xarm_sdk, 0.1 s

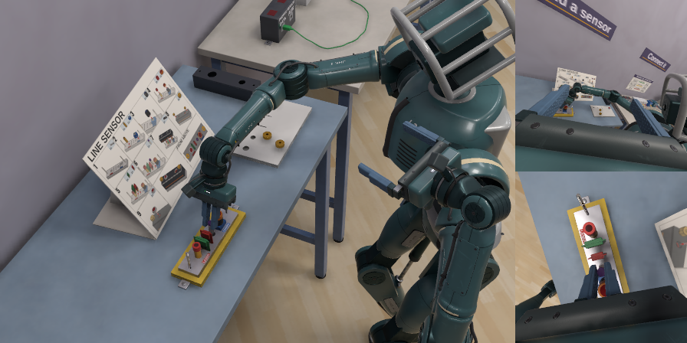R 601 18 74, 17 25 -95, 83 -55 1, 13. L 238 267 531, 59 -80 -7, -78 -59 20, 110. Base. Camera 493 1111 1388, -1 -69 -72, -100 8 -6
right.set_servo_cartesian([600.5, 17.8, 74.3, 179.6, -17.5, 56.6])
right.set_gripper_position(101)
left.set_servo_cartesian([237.7, 266.9, 531.3, 108.9, -77.6, 17.7])
left.set_gripper_position(850)
base.move(0.0, 0.0, 0.0)

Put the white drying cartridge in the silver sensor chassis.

right.set_servo_cartesian([600.6, 18.1, 69.3, 179.6, -17.5, 56.6])
right.set_gripper_position(0)
base.move(-0.1, 0.0, 0.0)
